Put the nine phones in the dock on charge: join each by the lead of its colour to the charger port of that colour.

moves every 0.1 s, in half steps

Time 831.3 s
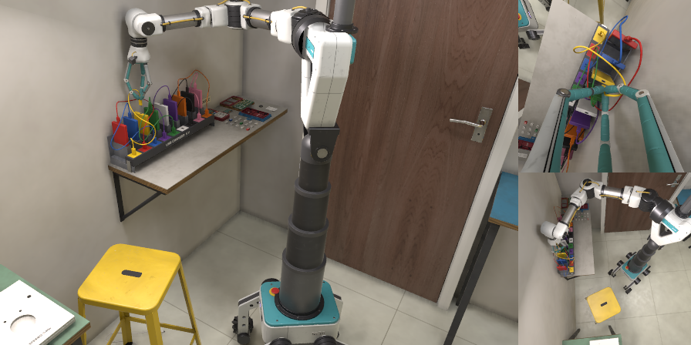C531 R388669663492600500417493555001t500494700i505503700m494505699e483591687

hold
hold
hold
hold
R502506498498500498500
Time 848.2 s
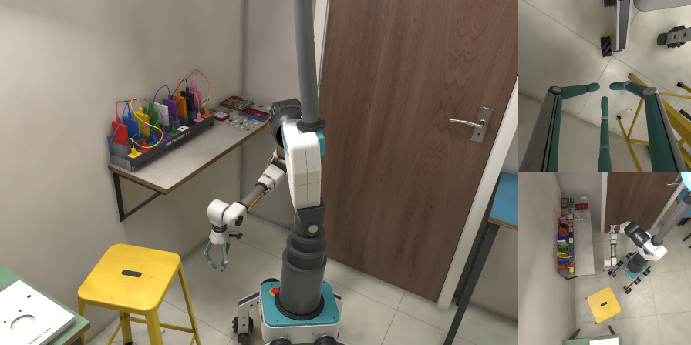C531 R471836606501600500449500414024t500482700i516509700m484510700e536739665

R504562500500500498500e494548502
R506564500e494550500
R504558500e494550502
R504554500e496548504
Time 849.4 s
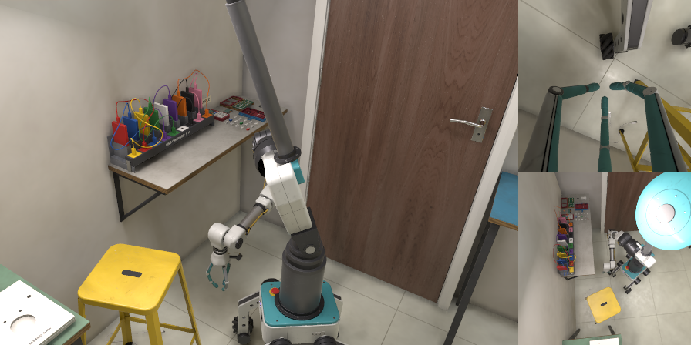C531 R472865606502600500449501414024t500482700i516509700m484510700e533764666

R502552500e494548502
R500554500e492548502
R500552500e492548502
R498552500e492548500
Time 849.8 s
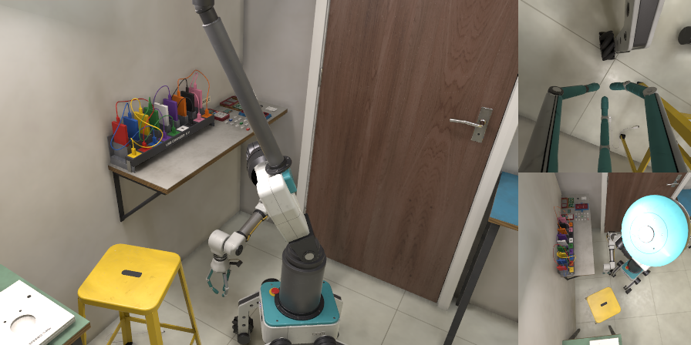C531 R473874606502600499449501414024t500482700i516509700m484510700e532772667

R498552500e494548500
R496550498e494548500
R496544498500500502500e494546502
R494532498e496538502
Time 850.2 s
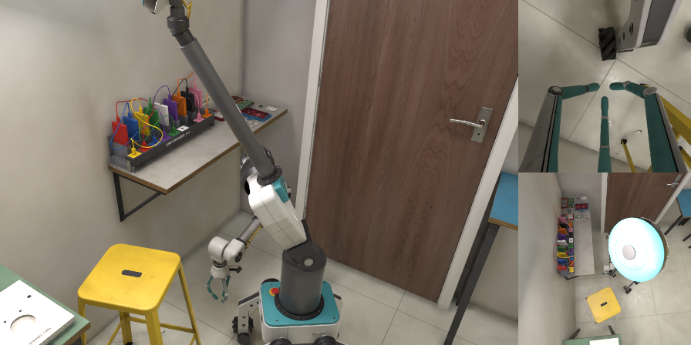C531 R472883606502600499449501414024t500482700i516509700m484510700e532780667

R494520500500500504500e496526502
R494508500
hold
hold
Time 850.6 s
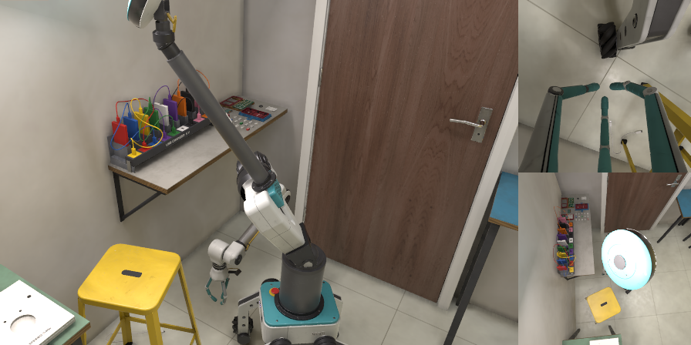C531 R470885606500600499449499414024t500482700i516509700m484510700e531783667

hold
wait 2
R486506506502496500500t500505500i496498500m504498500
R468514511502490500500i495497500m505497500
R443524521502482500500t500503499i497498499m503498499
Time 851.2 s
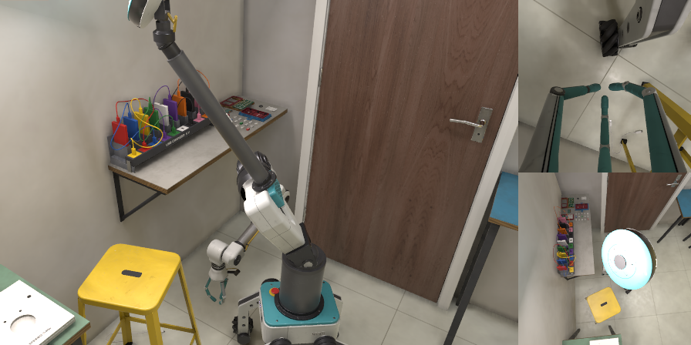C531 R468887607500600500451500413017t500486700i513507700m487508700e529784667

R427534528500476500500t500507498i491495497m509495497
R411540534500472500500t500501500i499500500m501499500
R403544538500470500500
R397546536500470500500
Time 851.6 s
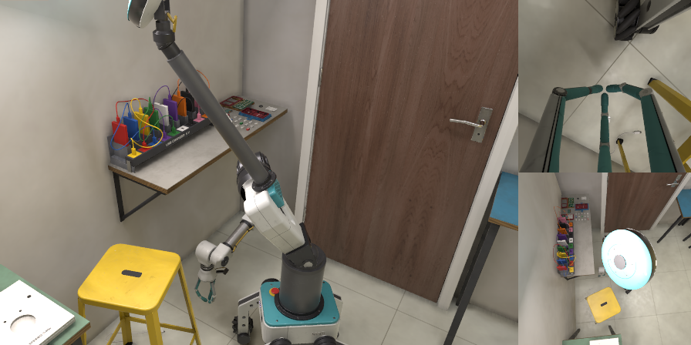C531 R455893612500600500464500407010t500488699i509506699m490506699e518786668

R393546532500470500500
R392548517500470500500i501500500
R392548503500472500500
R392550485500474502500
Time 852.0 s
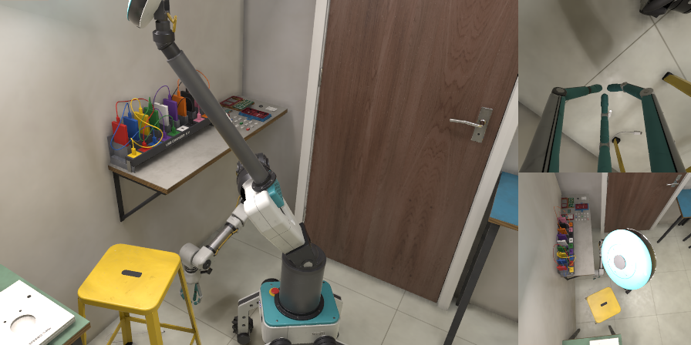C531 R439901616501600500479500402012t500488699i511506699m489506699e502790665

R397550472500478502500
R399548456500480502500
R403546446502482500500
R405546442502484500500
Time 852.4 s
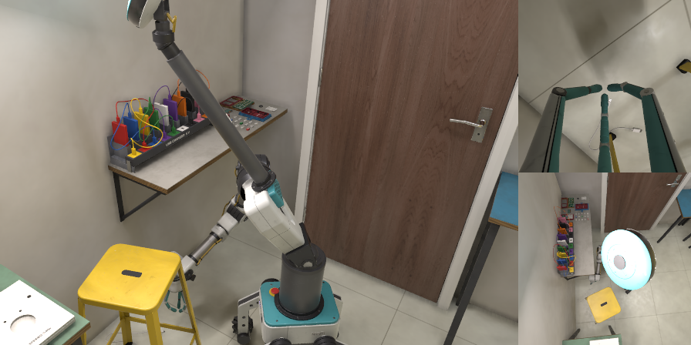C531 R419911610501600500493500400012t500488699i511506699m489506699e488796654

R405546442500484502500
R411546446500488502500
R419544454500490502500
R435538466
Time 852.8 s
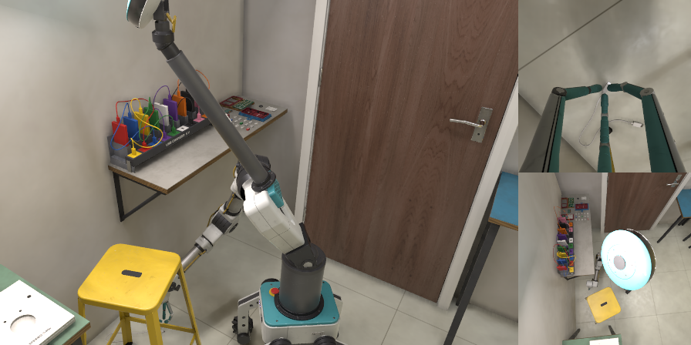C531 R404919601500600500501500400012t500488699i511506699m489506699e473799637

R450530479
R472518489
hold
R498500498
